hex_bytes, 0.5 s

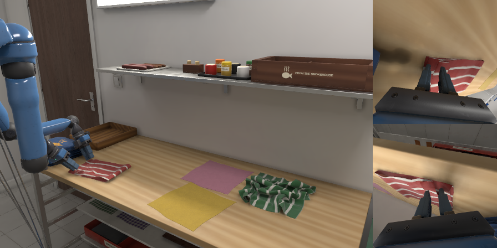R -607 693 1461, 60 75 29, -78 46 42, 22. L -568 693 1594, 42 88 -24, 83 -47 -29, 22. Base. Camera 724, -1 30 95, 100 2 0

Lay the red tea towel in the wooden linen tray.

7678FC7315D0822887BCD818757718A4D80E7EAC2E800800800
